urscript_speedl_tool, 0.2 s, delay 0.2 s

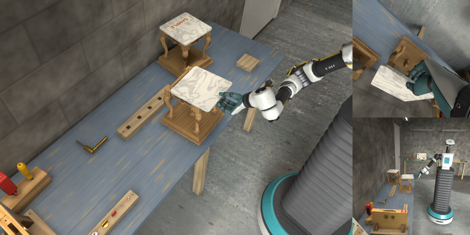R 198 1013 908, -79 12 60, 9 99 -7, 5, tips 15 36 124, 21 56 125, 4 56 125, -12 57 121, -27 54 109. Base. Camera 1268, 0 79 62, 100 0 0

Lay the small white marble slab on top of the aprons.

speedl(in_tool([-0.003, -0.005, 0.037, 0.00, 0.00, 0.00]), a=5)
rq_move(255)
set_thumb([0.000, 0.000, 0.000])
set_index([0.000, 0.000, 0.000])
set_middle([0.000, 0.000, 0.000])
set_ring([0.000, 0.000, 0.000])
set_little([0.000, 0.000, 0.000])
set_base([0.000, 0.000, 0.00])
